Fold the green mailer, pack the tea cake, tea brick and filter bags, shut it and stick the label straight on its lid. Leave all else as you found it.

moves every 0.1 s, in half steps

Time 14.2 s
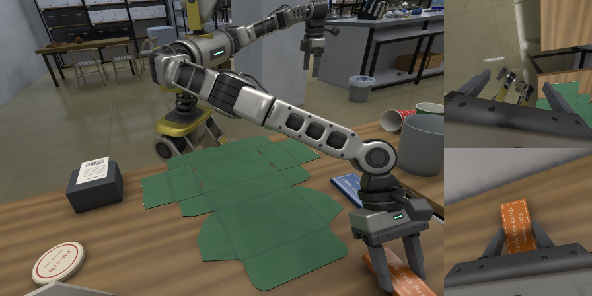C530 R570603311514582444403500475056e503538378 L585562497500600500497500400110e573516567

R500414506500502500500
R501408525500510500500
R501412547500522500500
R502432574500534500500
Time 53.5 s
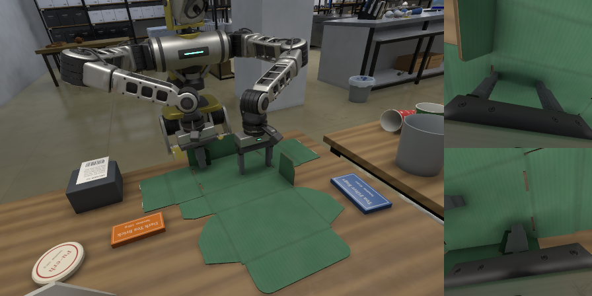C530 R478606410508600495407505463000e407526414 L519609405500600499406500465080e559537462

R506508517
hold
hold
hold
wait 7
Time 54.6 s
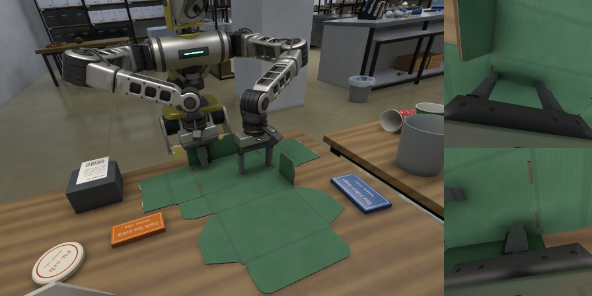C530 R479607413508600495407505463000e408526414 L519609405500600499406500465080e559537462

R489498476
R477496455
R465494453e472492504
R459494464
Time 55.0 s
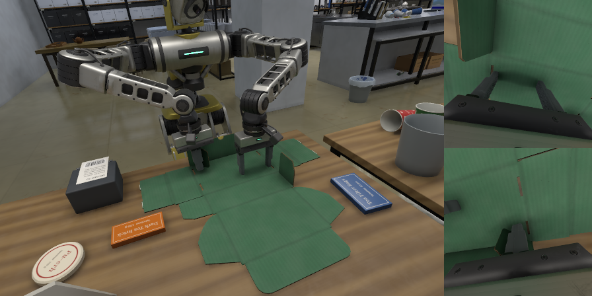C530 R476606407508600495407506463000e403525415 L519609405500600499406500465080e559536462

R450494476
R445496480
R467492453507500497500
R495488419513500495500
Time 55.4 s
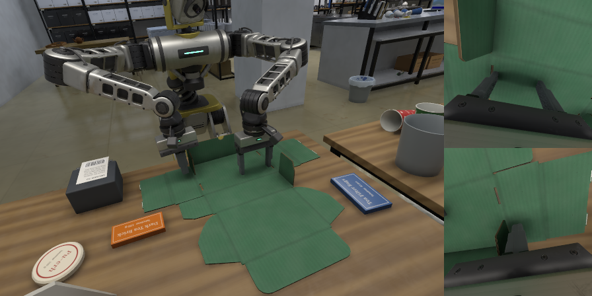C530 R465604399509600497407507463000e394525417 L519609405500600499406500465080e559536462

R511490400513500495500
R517496399508500499500
R520504407503500503500
R523508414500500504500
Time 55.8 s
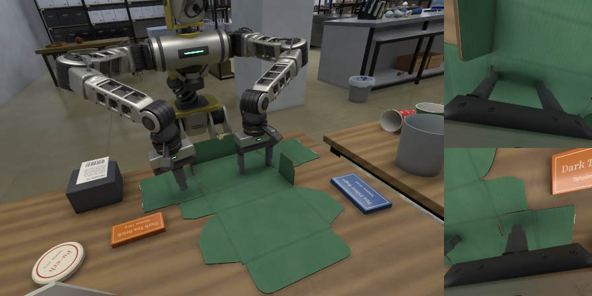C530 R468603378510599504407511464000e404529414 L519609405500600499406500465080e559536462

R521510430496500506500
R517508449496500506500
R510506470
R504504488
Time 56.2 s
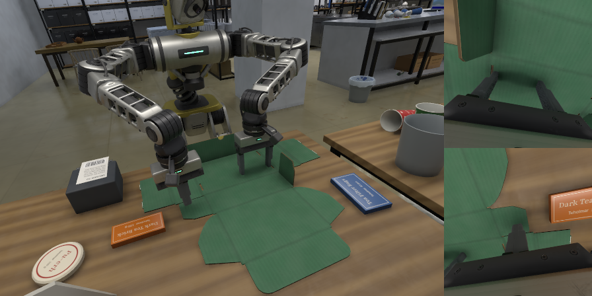C530 R471604368507600503407508464000e416533413 L519609405500600499406500465080e559536462

hold
hold
R499514498500500500540
R499526498501500502540
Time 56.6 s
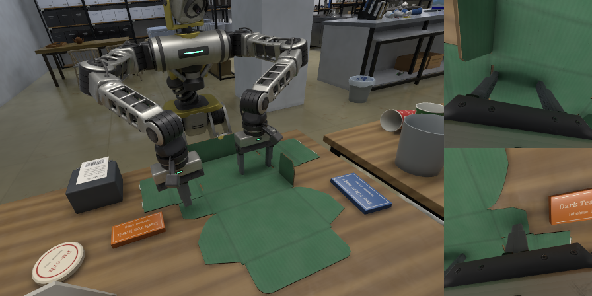C530 R471605367507600502407507464006e416533414 L519609405500600499406500465080e559536462

R502526499501500502540
R507518502500500500523
R510510503
R514506503
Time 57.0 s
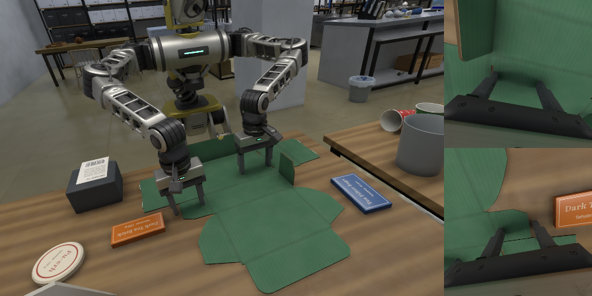C530 R472609367506600502407507464060e418535414 L519609405500600499406500465080e559536462

R517504504
R515504505
R512504504
R515502505
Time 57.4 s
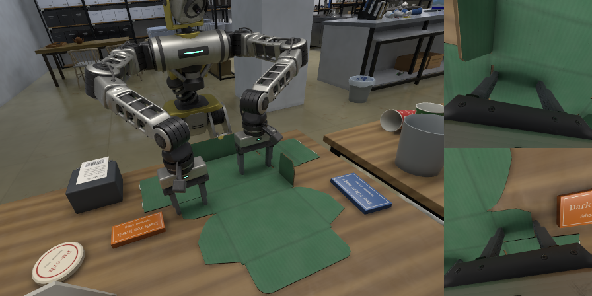C530 R473609368505600502407506464061e419535414 L519609405500600499406500465080e559536462

R515500505500500504500
R515496505497500510500
R515492505495498515500
R515490505492498518500
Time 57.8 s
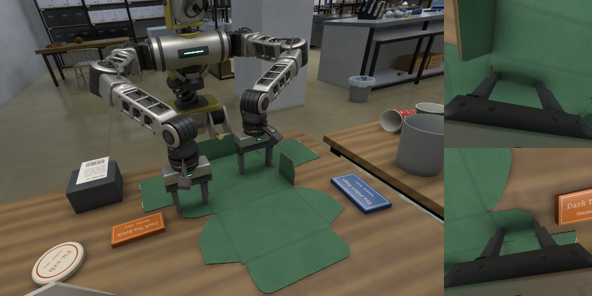C530 R473608368499600499407498464061e423534414 L519609405500600499406500465080e559536462

R515490505491500523500
R517490506491500523500
R517492506491498523500
R517494506492498524500
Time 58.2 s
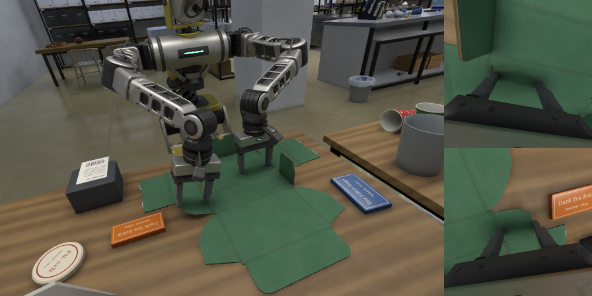C530 R474605368478597491409476465061e432532415 L519609405500600499406500465080e559536462

R517494506490500525500
R518496508490498525500
R518496508492498524500
R518498508493498522500
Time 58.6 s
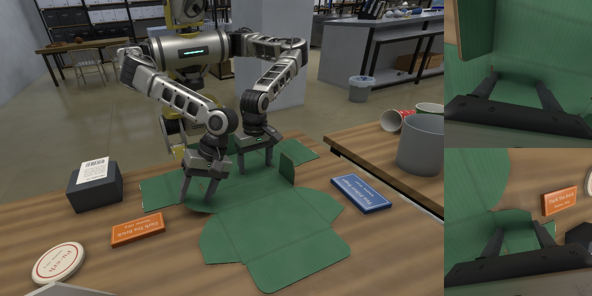C530 R475603368458589483417455468061e444533419 L519609405500600499406500465080e559536462

R515502507496500512500
hold
hold
hold
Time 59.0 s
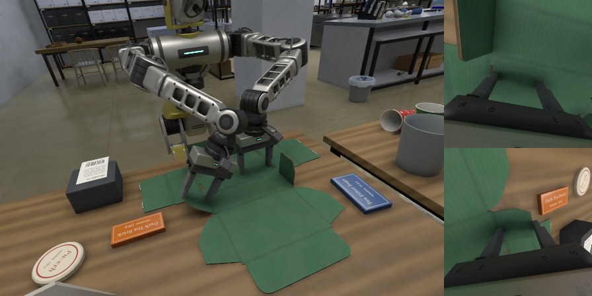C530 R476602369452585481420448470061e448535421 L519609405500600499406500465080e559536462

R497510499509498479500
R485510495516498464500e421468468
R487510494520500452500
R492510495521500449500
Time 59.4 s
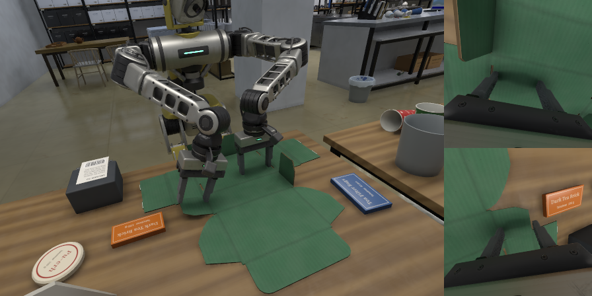C530 R474603368472595489411470465060e435530416 L519609405500600499406500465080e559536462

R494512496521500447500
R494512496521500447500
R494510496521500447500
R497508497520500452500
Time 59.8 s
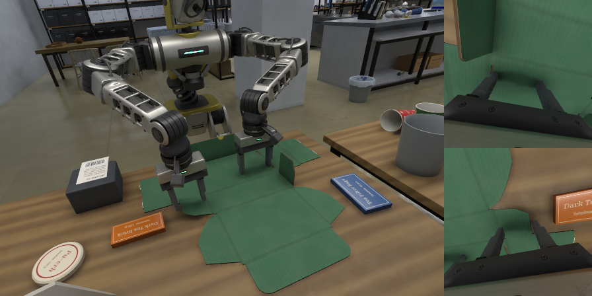C530 R473605368511599504408511464060e416534414 L519609405500600499406500465080e559536462

R504506500514500469500
R514506503
R517504504
R514500503
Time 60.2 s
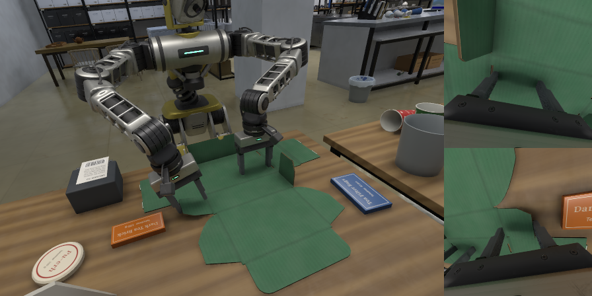C530 R474606368524597509410526465060e412537414 L519609405500600499406500465080e559536462

R517488504
R520476507
R528468511
R537464514
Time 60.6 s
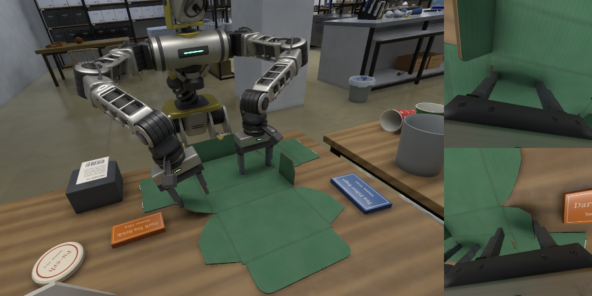C530 R476601369524597509410525465061e413534414 L519609405500600499406500465080e559536462

R548464518
R553466521
R557476521
R557490521
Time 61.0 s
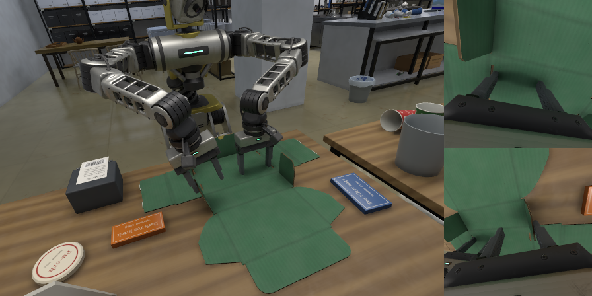C530 R486594373524597509410526465060e419531414 L519609405500600499406500465080e559536462

R557504521
R555518520
R547530516498500505500
R537538514495500510500
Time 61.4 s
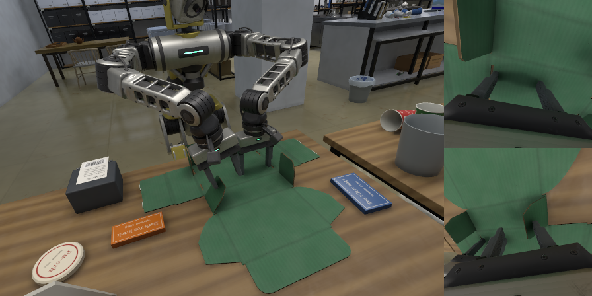C530 R498597378522597509410524465060e429532415 L519609405500600499406500465080e559536462

R529540508495500515500
R519536506495500515500
R510524503495500510500
hold
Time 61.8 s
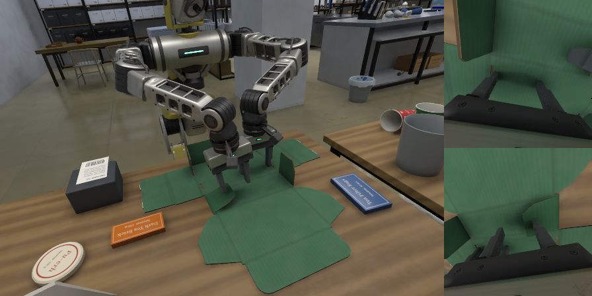C530 R503603380513599505408514464060e438535417 L519609405500600499406500465080e559536462

hold
hold
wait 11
R499504498
hold
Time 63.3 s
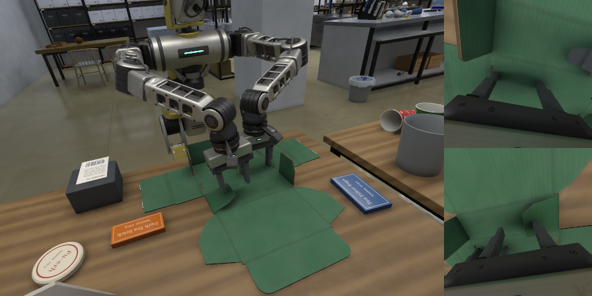C530 R503603379513599505408514464060e438535417 L519609405500600499406500465080e559536462

hold
R501504497
hold
hold
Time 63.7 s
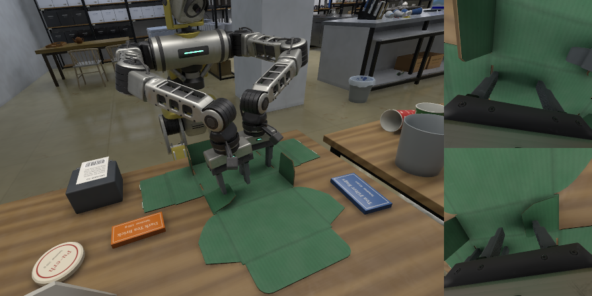C530 R503604379513599505408514464060e438535417 L519609405500600499406500465080e559536462

R487480494
R472460487e471466492 L499518503e501510502
R459458481498500505500 L499502503e499494498
R456464480497500510500 L499480503e502484499
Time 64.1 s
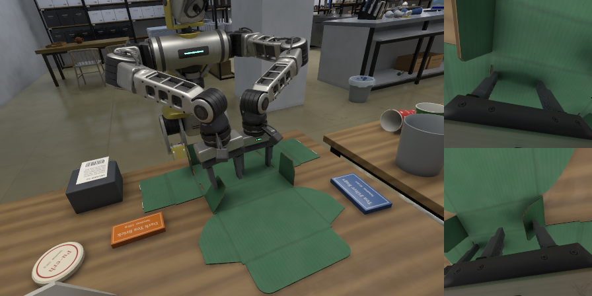C530 R496597377510599504407511464060e433530416 L519608405500600500406500466080e559536462

R470448488498500507500 L499450503
R488432496 L500426500
R498452501 L502414499
L502414499
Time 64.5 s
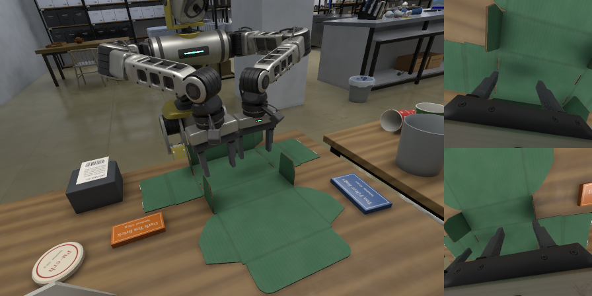C530 R493586376508600503407509464060e430524416 L519592405500600499406500466080e560529463

L500444500
hold
hold
hold
hold
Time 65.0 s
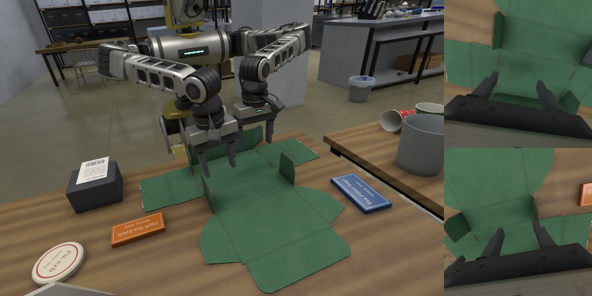C530 R493586376508600503407509464060e431524416 L519587405500600500406500466080e560525464

hold
R501500502
R501498502
hold
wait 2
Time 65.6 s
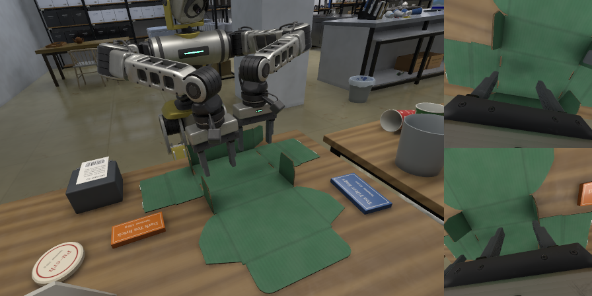C530 R493586376508600503407509464060e430523416 L519588405500600500406500466080e560525464

R498500539497500503500 L522494535500500500460
R495502577497500508500 L544486571500498500460
R493502595497500510500 L555482588500498500460
R493508588497500508500 L555484588502498499460
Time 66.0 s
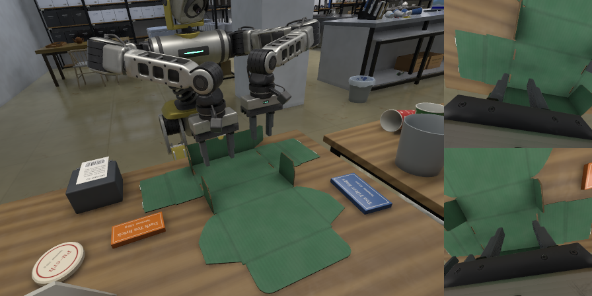C530 R493586389504600501407504463060e425519415 L527585417500600499406500465040e571523473

R494530575498500507500 L554486586
R495554560 L546486587500498500500e556488579
R498572535501500504500e509522496 L517490590e542488570
R498578511 L485494591497500499500e529492553
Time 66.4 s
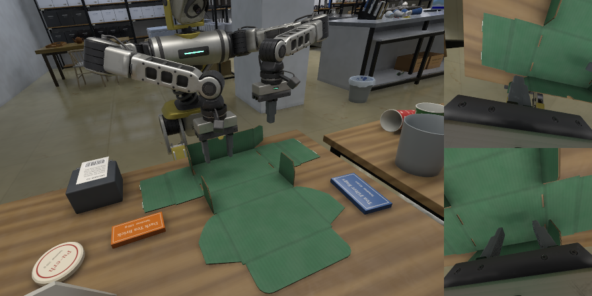C530 R492596402500600500407500463060e424520415 L535582436500600499407500464000e583521489

R500572500500500500500 L458500587497500497500e513492527
R500560500 L444506579495500498500
R500542500 L446526566494500500500
R500528500 L457548551492500501500
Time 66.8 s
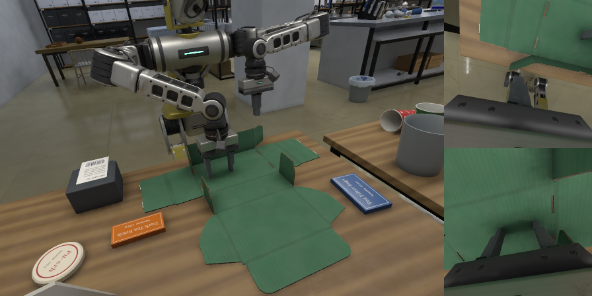C530 R492609402500600500407500463060e426527415 L525584452502600494407499464000e585521493

R500518500 L475568524494500502500
R500520500 L494576502495500504500
L503568492495500504500
L507552489497500503500
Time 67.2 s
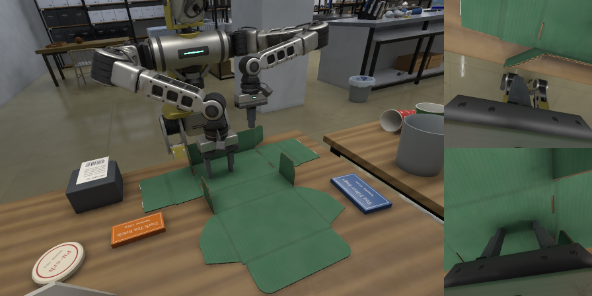C530 R492609402500600500407500463060e426527415 L522599455500599489407496464000e586529491

L520532473501500504500
L536516459506500504500e503500507
L546502453
L546496453
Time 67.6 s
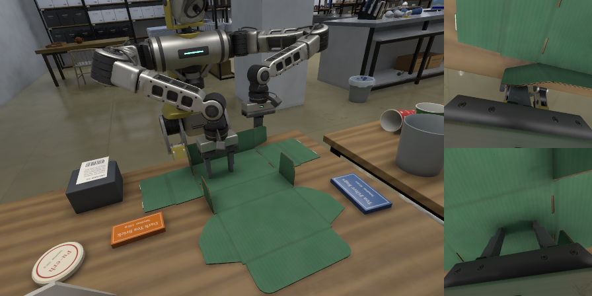C530 R492609402500600500407500463060e426527415 L529603448498600491407495464000e587530493

L538494453
L525494452
L512494448
L501496446
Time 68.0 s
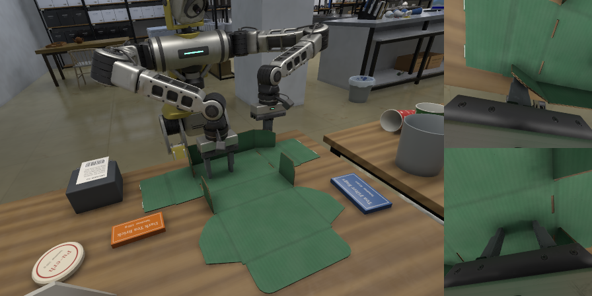C530 R492609402500600500407500463060e426527415 L534602438498600491407495464000e586530491

L486496446
L474498450
L467504459
L464510467
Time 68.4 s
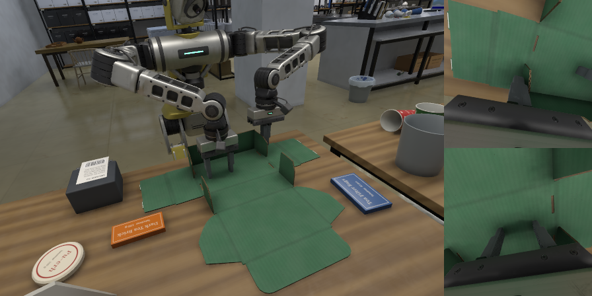C530 R492609402500600500407500463060e426527415 L529602428498600491407495464000e580530482

L461514476e471504462
L458516484e472504466
L457518495e474502471
L460520500e478508476
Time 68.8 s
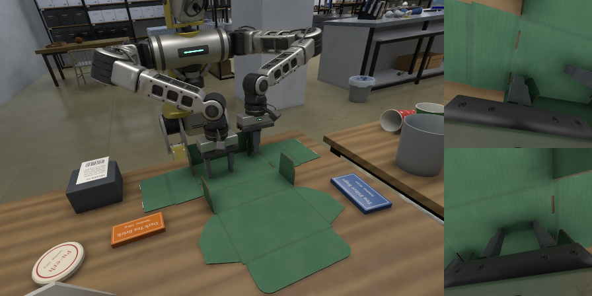C530 R492609402500600500407500463060e426527415 L520605424498600491407495464000e574531475

L464516507
L470512511
L482510509
hold
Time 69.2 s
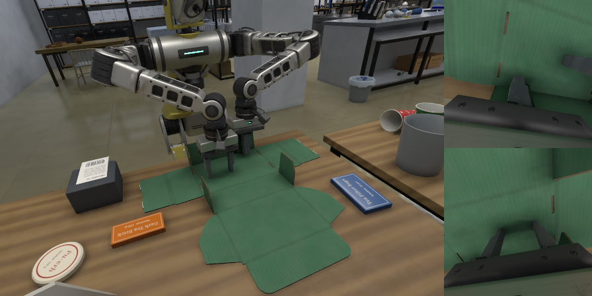C530 R492609402500600500407500463060e426527415 L514607426498600491407495464000e571532472

hold
hold
hold
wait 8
L501502497
